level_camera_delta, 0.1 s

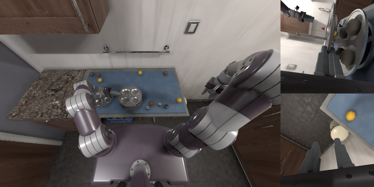R 431 509 319, 6 100 7, -75 0 66, 33. L -172 656 410, 98 -1 -18, 1 100 -1, 4. Base. Head 0 57. Camera 1643, 0 84 54, 100 0 0

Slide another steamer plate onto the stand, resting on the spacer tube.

R500500500 L500511500500500500496 B500500500 E501500
